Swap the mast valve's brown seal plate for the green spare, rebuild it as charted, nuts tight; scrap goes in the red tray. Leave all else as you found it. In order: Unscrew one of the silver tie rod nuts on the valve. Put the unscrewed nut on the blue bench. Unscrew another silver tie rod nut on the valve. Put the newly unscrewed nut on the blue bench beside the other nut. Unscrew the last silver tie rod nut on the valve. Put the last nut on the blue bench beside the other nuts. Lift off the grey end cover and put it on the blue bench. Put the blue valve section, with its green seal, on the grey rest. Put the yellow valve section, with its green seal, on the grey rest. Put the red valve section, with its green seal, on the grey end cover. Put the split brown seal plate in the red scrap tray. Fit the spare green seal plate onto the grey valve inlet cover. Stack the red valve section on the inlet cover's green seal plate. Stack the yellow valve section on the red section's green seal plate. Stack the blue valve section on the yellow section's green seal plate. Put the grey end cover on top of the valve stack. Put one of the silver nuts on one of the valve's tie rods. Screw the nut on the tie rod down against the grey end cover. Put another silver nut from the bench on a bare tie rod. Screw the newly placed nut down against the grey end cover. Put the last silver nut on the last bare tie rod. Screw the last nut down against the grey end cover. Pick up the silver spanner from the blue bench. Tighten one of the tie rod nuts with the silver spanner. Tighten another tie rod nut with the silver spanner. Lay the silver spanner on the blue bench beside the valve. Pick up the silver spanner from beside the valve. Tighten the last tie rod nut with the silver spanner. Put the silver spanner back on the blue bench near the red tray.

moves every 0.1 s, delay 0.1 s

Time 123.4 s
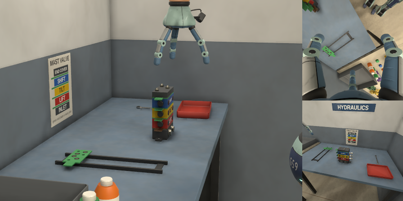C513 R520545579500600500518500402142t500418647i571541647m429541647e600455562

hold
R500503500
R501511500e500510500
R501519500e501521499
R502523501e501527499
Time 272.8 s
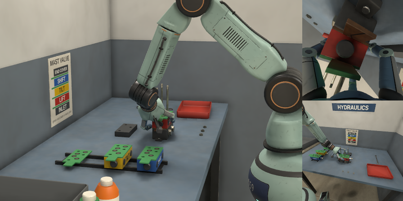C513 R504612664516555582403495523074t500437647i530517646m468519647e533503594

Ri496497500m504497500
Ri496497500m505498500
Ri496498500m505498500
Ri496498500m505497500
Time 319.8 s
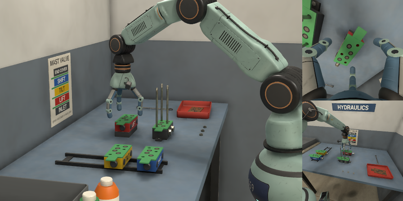C513 R472607666500600500403500522114t500435647i556533647m443533647e534510617

R492517520
R495521513
R498523505
R500521500
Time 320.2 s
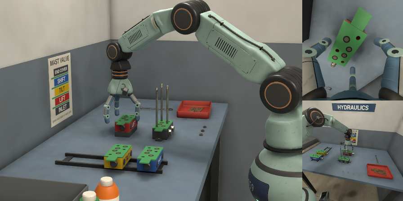C513 R470615672500600500403500523115t500435647i556533647m443533647e531518622

R500518499
R500510500
hold
hold
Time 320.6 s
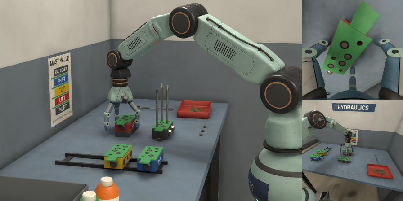C513 R470620672500600500403500523115t500435647i556533647m443533647e530520623

Rt500508500i496497500m505497500
Rt500514500i491494500m510494500
Ri490494500m510494500
Rt500498500i490495500m510494500
Rt500493500i490494500m510494500
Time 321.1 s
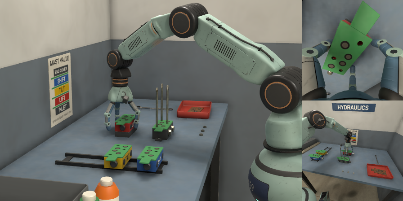C513 R470620672500600500403500523095t500443647i548527647m452527647e530520623

R499500500i490494500m510494500
Ri490494500m510494500
Ri490494500m510494500
Rt500509499i496498499m503498499
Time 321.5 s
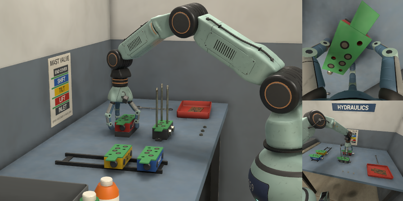C513 R470620672500600500403500523082t500436647i536521647m464521647e530520623

Rt500520499i488493496m512493496
Rt500514500i496498500m504498500
Rt500506500i495497499m505498499
Rt500512499i488492496m512493496
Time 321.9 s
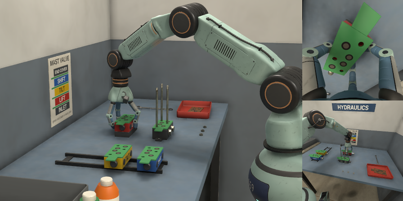C513 R470620672500600500403500523062t500447647i528517646m473516645e530520623

Rt500521497i477486489m522486489
Rt500524496i478486489m521486489
Rt500529494i482485490m517485491
Rt500531494i490484494m511484494
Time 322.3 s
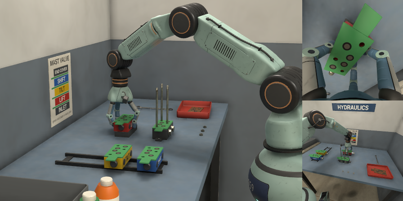C513 R470620672500600500403500523045t500448646i514514641m486514641e530520623

Ri492483494m508483494
Rt500528495i493482494m508482494
hold
Rt500528494i494481493m507481493
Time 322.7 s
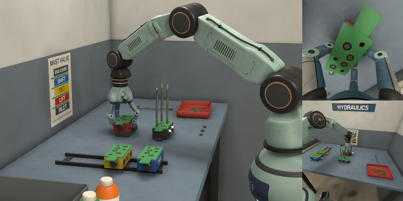C513 R470620672500600500403500523044t500448647i513514642m487514642e530520623

R500497500
R500491500i495481493m505481493
R501481500
R502469499i495481493m504481493
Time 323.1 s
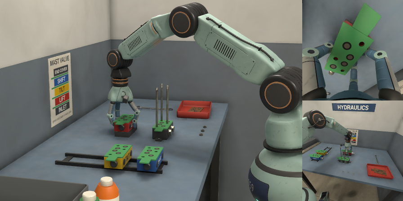C513 R470619672500600500403500523044t500447647i514513643m486513643e531518622

R503454498i496481494
R504446498i497481494m503481494
R505444498
R505445498
